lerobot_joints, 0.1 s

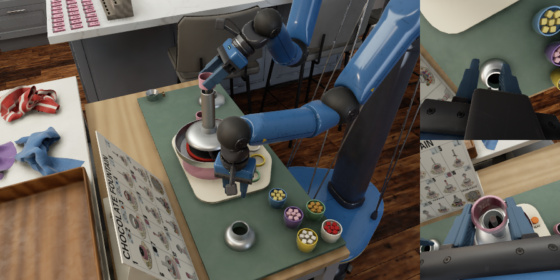R joints -38 18 117 -35 -95 -148, 562 1 337, 75 -13 -65, -17 -99 0, 47. L joints 7 29 74 6 -110 -134, 580 252 138, -10 -12 -99, -77 63 0, 33. Torso joints 687. Base. Camera 845 814 835, -25 -72 -64, -93 36 -3
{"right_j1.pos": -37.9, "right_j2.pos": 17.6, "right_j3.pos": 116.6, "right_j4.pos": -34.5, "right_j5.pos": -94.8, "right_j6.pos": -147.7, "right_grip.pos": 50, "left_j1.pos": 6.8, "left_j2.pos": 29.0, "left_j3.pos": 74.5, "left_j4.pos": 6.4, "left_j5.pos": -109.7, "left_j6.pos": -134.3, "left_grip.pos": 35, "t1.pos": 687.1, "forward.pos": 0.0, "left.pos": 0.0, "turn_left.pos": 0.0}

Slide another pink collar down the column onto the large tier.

{"right_j1.pos": -38.1, "right_j2.pos": 16.4, "right_j3.pos": 115.8, "right_j4.pos": -34.8, "right_j5.pos": -92.7, "right_j6.pos": -146.4, "right_grip.pos": 40, "left_j1.pos": 6.8, "left_j2.pos": 29.0, "left_j3.pos": 74.5, "left_j4.pos": 6.4, "left_j5.pos": -109.7, "left_j6.pos": -134.3, "left_grip.pos": 35, "t1.pos": 687.0, "forward.pos": 0.0, "left.pos": 0.0, "turn_left.pos": 0.0}
